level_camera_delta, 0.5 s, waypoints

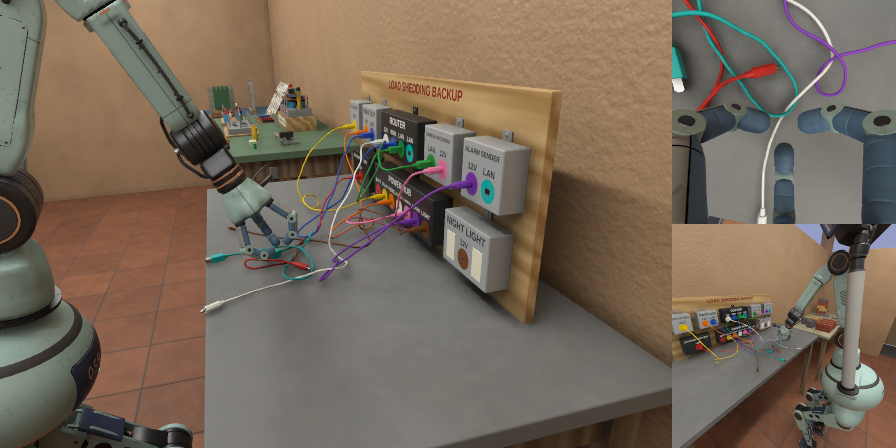R -122 355 817, 49 87 4, 33 -14 -93, 27, tips 0 -22 133, 18 11 133, -19 11 132. Base. Camera 424, -1 35 93, 100 4 0

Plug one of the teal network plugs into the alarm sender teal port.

R478505540508439514499t500499500i500500500m500500500 B500500500
